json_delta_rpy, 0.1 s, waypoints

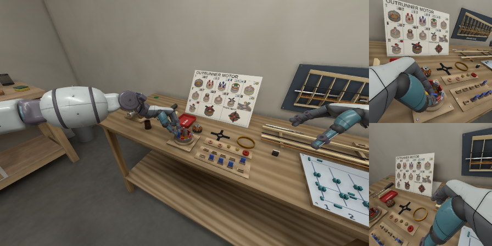R 773 -146 177, -18 65 -74, 97 26 -1, 119, tips 21 -14 152, 30 130 154, 6 130 155. L 686 321 68, -10 -67 -74, -99 12 3, 0, tips 21 -48 152, 25 -68 154, 9 -56 79. Base. Head 29 32. Camera 252 43 443, 74 40 -54, 48 -88 0

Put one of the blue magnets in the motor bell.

{"right": {"position": {"x": -0.3, "y": -0.6, "z": 0.2}, "rotation": {"roll": -0.5, "pitch": -0.4, "yaw": -0.3}, "thumb": {"thumb_x": -0.1, "thumb_y": 0.1, "thumb_z": 0.0}, "index": {"index_x": 0.0, "index_y": -0.1, "index_z": 0.0}, "middle": {"middle_x": 0.0, "middle_y": -0.1, "middle_z": 0.0}}, "left": {"position": {"x": -2.3, "y": 0.6, "z": -8.1}, "thumb": {"thumb_x": 1.0, "thumb_y": -10.8, "thumb_z": -3.3}, "index": {"index_x": 1.6, "index_y": 10.1, "index_z": -3.6}, "middle": {"middle_x": 0.0, "middle_y": -0.1, "middle_z": -0.1}}, "base": {"forward": 0.3, "left": 0.3, "turn_left": 0.0}, "head": {"pan": -0.9, "tilt": 0.0}}
